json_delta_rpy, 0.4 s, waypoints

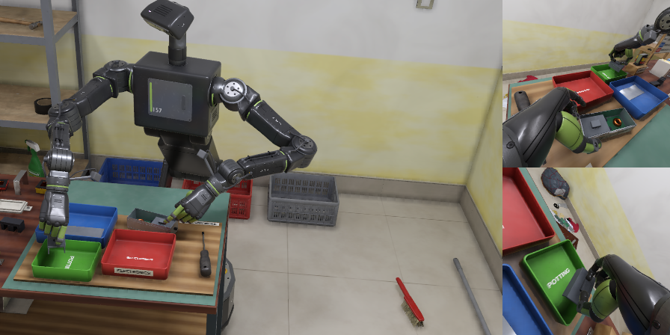R 725 -119 96, 10 -23 -97, 87 50 -2, 12, tips 17 28 108, 18 64 108, 6 45 63, -10 43 55, -22 42 51. L 490 146 88, -5 -72 -70, -100 7 0, 49, tips 15 -3 124, 15 -91 125, 6 -43 74, -10 -40 66, -21 -39 59. Base. Camera 1926 641 1165, -85 -15 -51, -22 97 7

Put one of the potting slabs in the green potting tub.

{"right": {"position": {"x": 8.3, "y": -5.7, "z": -45.6}, "rotation": {"roll": -0.3, "pitch": -0.8, "yaw": -1.8}, "grip": 0.00, "thumb": {"thumb_x": 3.2, "thumb_y": 23.0, "thumb_z": -14.5}, "index": {"index_x": 4.0, "index_y": -22.0, "index_z": -14.5}, "middle": {"middle_x": 0.0, "middle_y": -0.1, "middle_z": -0.2}, "ring": {"ring_x": -0.1, "ring_y": -0.1, "ring_z": -0.1}, "little": {"little_x": 0.7, "little_y": 0.0, "little_z": -0.8}}, "left": {"position": {"x": -0.9, "y": 0.0, "z": 0.1}, "rotation": {"roll": 0.1, "pitch": 0.0, "yaw": 0.0}, "thumb": {"thumb_x": 0.0, "thumb_y": -0.3, "thumb_z": 0.0}, "index": {"index_x": 0.4, "index_y": -0.1, "index_z": 0.0}, "middle": {"middle_x": 0.0, "middle_y": -0.2, "middle_z": -0.6}, "ring": {"ring_x": 0.0, "ring_y": 0.5, "ring_z": 0.0}, "little": {"little_x": 0.3, "little_y": 0.0, "little_z": 0.0}}, "base": {"forward": 0.1, "left": 0.0, "turn_left": 0.0}}
